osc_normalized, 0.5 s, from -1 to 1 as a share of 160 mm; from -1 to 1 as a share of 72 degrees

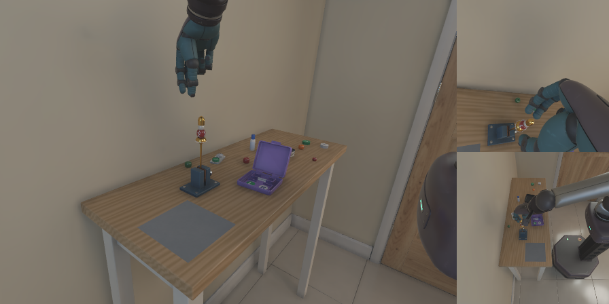R 575 123 257, 0 0 -100, 85 -52 0, 30, tips 15 24 124, 24 69 126, 6 70 126, -10 40 66, -22 39 60. Base. Camera 189 494 322, 56 -75 -35, -79 -61 5

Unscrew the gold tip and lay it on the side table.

[0.062, -0.224, -0.012, 0.001, -0.005, -0.019, 0.37, 0.000, 0.000, 0.000, 0.000, 0.000, 0.000, 0.000, 0.000, 0.000, 0.000, 0.000, 0.000, 0.000, 0.000, 0.000, 0.000, 0.000, 0.000]
